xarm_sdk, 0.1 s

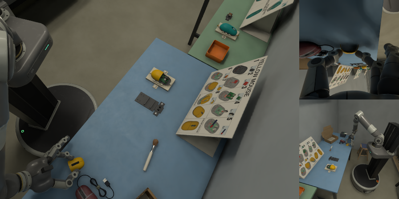R 406 -325 29, 45 46 -77, -68 73 4, 37, tips 0 -32 175, 30 107 170, 0 29 177, -30 106 171. Camera 660 -359 861, -2 44 -90, 97 22 9
arm.set_servo_cartesian([405.6, -324.9, 29.5, 176.9, 39.9, -139.1])
arm.set_gripper_position(209)
arm.move_thumb(0.0, -31.9, 175.4)
arm.move_index(30.3, 106.6, 169.8)
arm.move_middle(0.0, 28.9, 177.1)
arm.move_ring(-30.3, 106.1, 170.5)

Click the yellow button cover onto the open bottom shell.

arm.set_servo_cartesian([407.9, -319.2, 45.3, 176.9, 39.9, -139.6])
arm.set_gripper_position(116)
arm.move_thumb(0.0, -23.9, 174.4)
arm.move_index(30.3, 98.6, 173.8)
arm.move_middle(0.0, 18.9, 175.1)
arm.move_ring(-30.3, 98.1, 175.5)
